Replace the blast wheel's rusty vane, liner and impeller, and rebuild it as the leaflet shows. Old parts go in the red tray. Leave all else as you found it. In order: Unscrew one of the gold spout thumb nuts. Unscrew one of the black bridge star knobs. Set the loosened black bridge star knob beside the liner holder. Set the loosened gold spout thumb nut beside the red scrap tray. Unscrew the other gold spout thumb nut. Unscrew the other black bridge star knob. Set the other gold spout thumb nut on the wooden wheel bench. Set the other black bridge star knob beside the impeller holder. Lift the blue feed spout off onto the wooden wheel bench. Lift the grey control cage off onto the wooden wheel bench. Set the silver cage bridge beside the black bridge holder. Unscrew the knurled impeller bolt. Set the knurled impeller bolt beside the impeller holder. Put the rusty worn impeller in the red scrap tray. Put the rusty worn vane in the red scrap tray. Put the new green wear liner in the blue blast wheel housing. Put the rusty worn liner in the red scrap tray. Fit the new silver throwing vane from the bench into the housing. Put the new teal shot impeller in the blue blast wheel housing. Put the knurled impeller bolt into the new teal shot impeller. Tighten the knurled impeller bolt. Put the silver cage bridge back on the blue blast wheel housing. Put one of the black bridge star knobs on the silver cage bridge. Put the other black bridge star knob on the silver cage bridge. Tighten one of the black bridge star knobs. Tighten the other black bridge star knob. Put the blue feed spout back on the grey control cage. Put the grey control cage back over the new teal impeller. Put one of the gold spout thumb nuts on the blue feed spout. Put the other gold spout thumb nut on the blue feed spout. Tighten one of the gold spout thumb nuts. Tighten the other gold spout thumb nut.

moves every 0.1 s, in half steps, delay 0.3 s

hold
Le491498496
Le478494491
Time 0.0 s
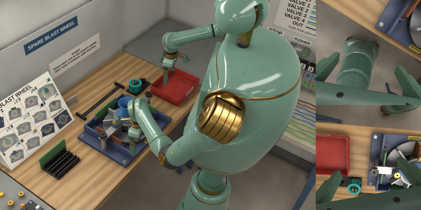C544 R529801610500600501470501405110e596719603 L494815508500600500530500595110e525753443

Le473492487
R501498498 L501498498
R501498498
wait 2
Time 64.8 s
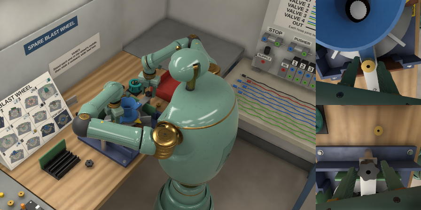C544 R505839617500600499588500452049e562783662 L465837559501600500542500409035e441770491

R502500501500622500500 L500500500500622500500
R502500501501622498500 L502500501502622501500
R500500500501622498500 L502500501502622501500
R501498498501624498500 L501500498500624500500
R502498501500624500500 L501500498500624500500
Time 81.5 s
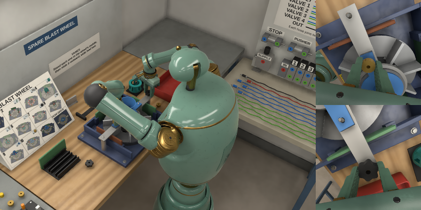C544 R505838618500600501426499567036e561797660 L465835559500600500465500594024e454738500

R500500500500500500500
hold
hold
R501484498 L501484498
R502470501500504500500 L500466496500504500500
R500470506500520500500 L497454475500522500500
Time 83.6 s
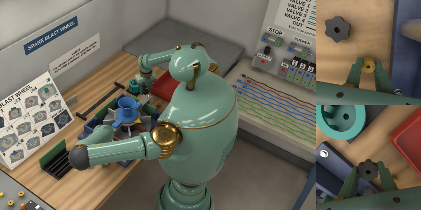C544 R501857640500600500594500535036e569795661 L456866519499600500577501564024e443775457

R499512497
R501510498
R500506500
hold
R500502500500500500500
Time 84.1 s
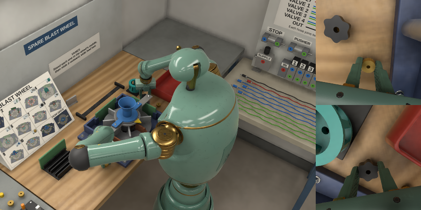C544 R500867641499600501599501517036e569800660 L456867518499600500577501564024e443776457

hold
L500500500
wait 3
R500500500500500500513 L500500500500500500511
R500498500
R500486500
R500470500
R502442501
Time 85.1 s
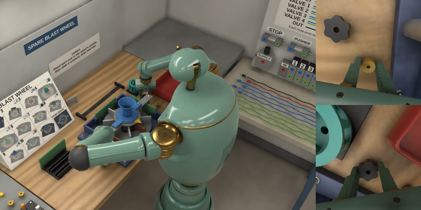C544 R500867641499600501599501517045e569800660 L456867518500600500577501564035e443776457

R501420498
R496404488500496500500
R490400470500490500540
R480400441499478497540
R469400413499468497537
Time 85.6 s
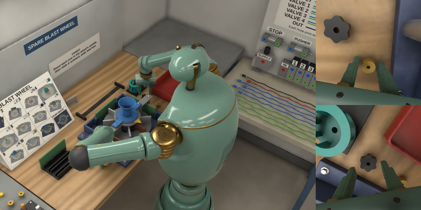C544 R500856641499600501599501517049e570795661 L456867519500600500577501564035e443776457

R462398393501460498500
R460402386501458498500
R461412384500458500500
R461430384498458499500
R461458384498458499500
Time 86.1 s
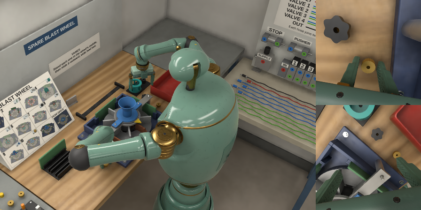C544 R494830624499600501593501537107e556784661 L456867519500600499577501564035e443776457

R461482384498458499500
R462496393500462500500
R467500406500466500500
R478506434497476501500
R488510463497488501500
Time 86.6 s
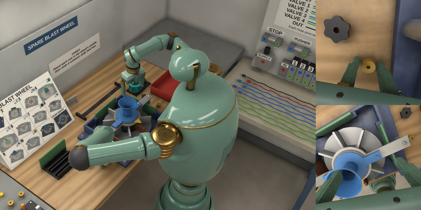C544 R483815594499600501572500569107e529773648 L456867519500600499577501564035e443776457

R497508486
R500504496
hold
hold
R501508498500498500500
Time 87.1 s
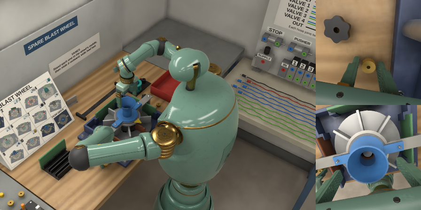C544 R478816580500600501559500581107e518774638 L456867519500600500577501564035e443776457

R501520496500496500500e497524497
R500528496e497532497
R501528498
R500522500
R502514501
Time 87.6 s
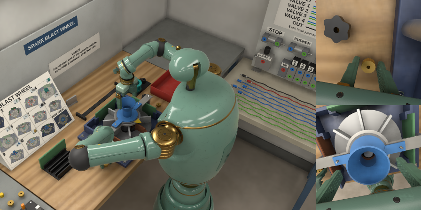C544 R478819579500600500558500582107e517777638 L456867518500600500577501564035e443776457

hold
hold
hold
R500500500500500500460
R500500500500500500460
